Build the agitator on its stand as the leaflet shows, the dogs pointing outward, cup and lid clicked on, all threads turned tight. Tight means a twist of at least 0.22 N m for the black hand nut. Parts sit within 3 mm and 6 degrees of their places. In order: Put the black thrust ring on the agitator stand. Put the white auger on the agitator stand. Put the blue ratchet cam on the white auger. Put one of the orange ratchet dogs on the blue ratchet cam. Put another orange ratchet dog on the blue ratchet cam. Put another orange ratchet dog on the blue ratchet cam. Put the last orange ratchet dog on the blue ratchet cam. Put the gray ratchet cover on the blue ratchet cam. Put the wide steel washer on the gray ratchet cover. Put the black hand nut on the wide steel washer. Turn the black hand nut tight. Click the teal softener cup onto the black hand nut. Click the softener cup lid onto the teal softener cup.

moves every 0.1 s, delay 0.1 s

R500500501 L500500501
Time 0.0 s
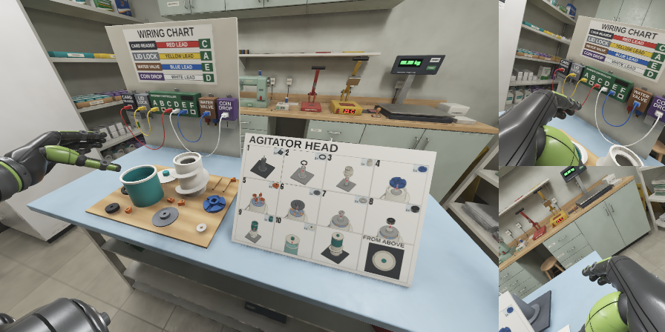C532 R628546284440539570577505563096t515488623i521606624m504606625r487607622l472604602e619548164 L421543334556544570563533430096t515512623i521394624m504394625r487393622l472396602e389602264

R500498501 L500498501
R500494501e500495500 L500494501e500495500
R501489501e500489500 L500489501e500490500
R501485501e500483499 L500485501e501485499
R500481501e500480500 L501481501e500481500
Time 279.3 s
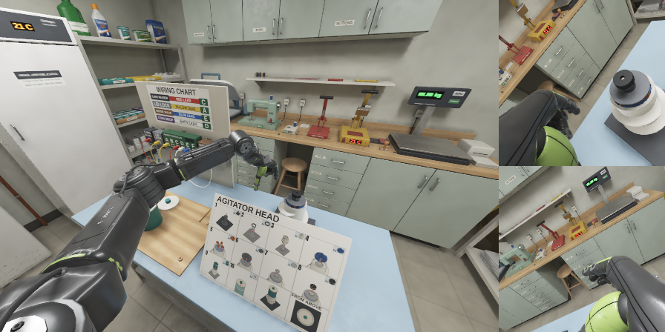C532 R628545283440539570577505563096t515488623i521606624m504606625r487607622l472604602e619548163 L512602381502600499425501433069t515511623i515397624m506456574r490460566l478461560e429566327

L436502513498483499500e459499483
L435503511498482498500
L435504509498480497500
L435504507499477496500
L434505505499476495500
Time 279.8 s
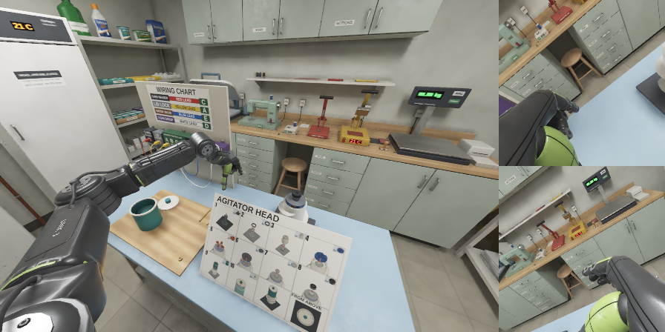C532 R628545283440539570577505563096t515488623i521606624m504606625r487607622l472604602e619548163 L481603386507600497450501413071t515512623i515396624m506456574r490460566l478461560e411566318

L435506502498476495500
L435506500498476495500
L435507498499476495500
L435507496499476495500
L436507493499475494500
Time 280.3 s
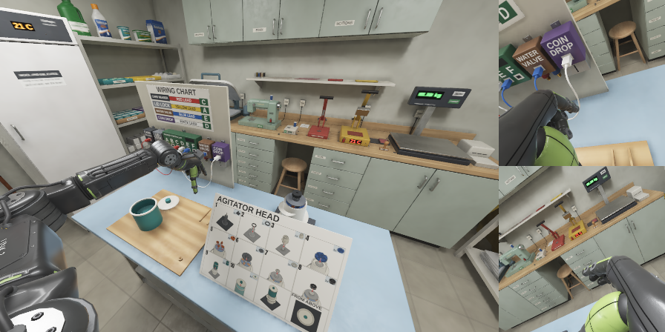C532 R628545284440539570577505563096t515488623i521606624m504606625r487607622l472604602e619548163 L444608387518598501498501400071t515512623i515396624m506456574r490460566l478461560e390562299

L436507491501474494500
L436508488502473494500
L437508486503472493500
L438508485504471493500
L438509483504471493500e489487471
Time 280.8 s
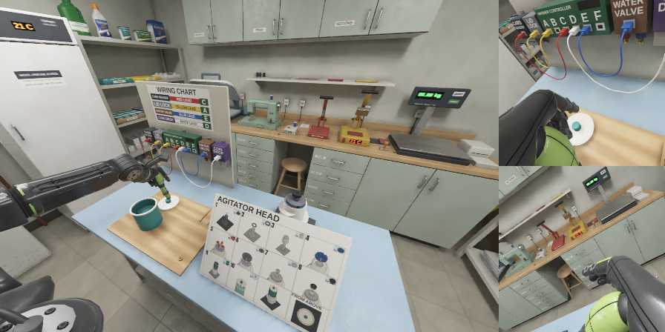C532 R628545284440539570577505563096t515488623i521606624m504606625r487607622l472604602e619548163 L410612382526595517547503412071t515512623i515396624m506456574r490460566l478461560e380553282

L439510482504471493500
L442510483504473494500
L453514486503478495500
L468517491502483496500
L483518496501490498500
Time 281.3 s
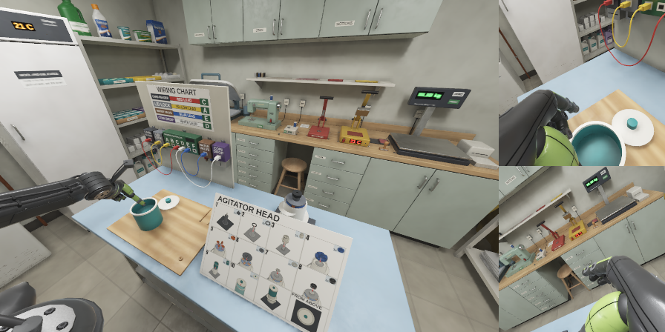C532 R628544284440539570577505563096t515488623i521606624m504606625r487607622l472604602e620548164 L383619374525591534581500441071t515512623i515396624m506456574r490460566l478461560e378549273

L493517498
L498511499
hold
hold
hold
hold
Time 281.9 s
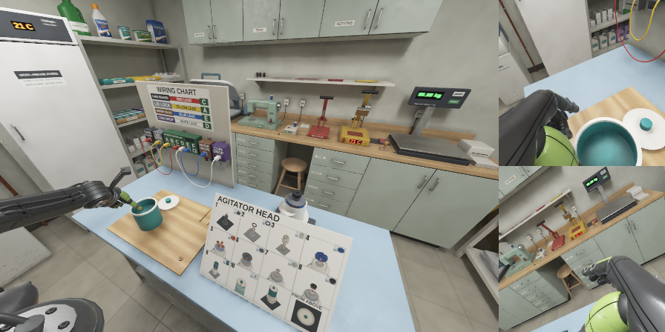C532 R628545284440539570577505563096t515488623i521606624m504606625r487607622l472604602e619548163 L381624374524591535582500443071t515512623i515396624m506456574r490460566l478461560e378550274

L501499500
L502499501
hold
hold
L501499500
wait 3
Lt500503499i501494498m500499505r500500501
Lt499511495i502486493m499490521r499500512l501500505
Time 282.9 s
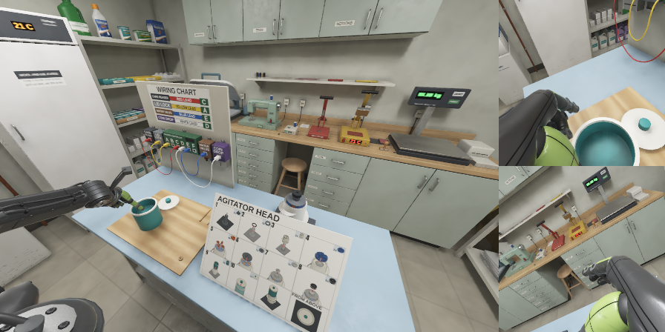C532 R628545284440539570577505563096t515488623i521606624m504606625r487607622l472604602e619548163 L381624374524591535582500443071t515512623i515396624m506456574r490460566l478461560e378550274

Lt500518489i504482490m498456539r497477541l499492530
Lt499518487i505481486m498423529r496434545l494459545
Lt498513489m499426509r498414522l489422523
Lt500507494i502492492r501440500l490426495
Lt501503497i501496496r502476492l497460483
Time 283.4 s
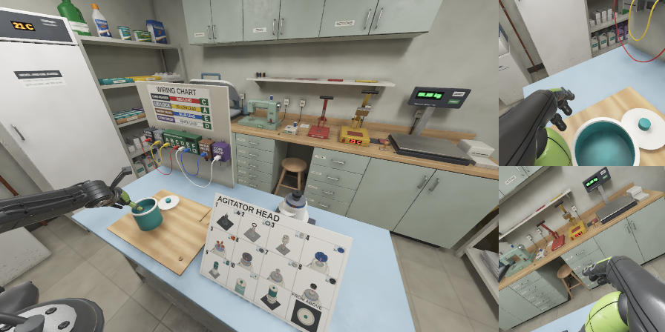C532 R628545284440539570577505563096t515488623i521606624m504606625r487607622l472604602e619548163 L381624374524591535582500443096t514533609i520374611m504385615r486400616l472420607e378550274

Lm500496498r500489494l502490491
L501500501t501496503i500508506m500506505r500500502l504504503
L507504505t500488509i500513510m500513510r500508507l503505505
L513509510500499500500t500488509i500507505r500510508
L514514512t500492506i500506504m500505504r500505504
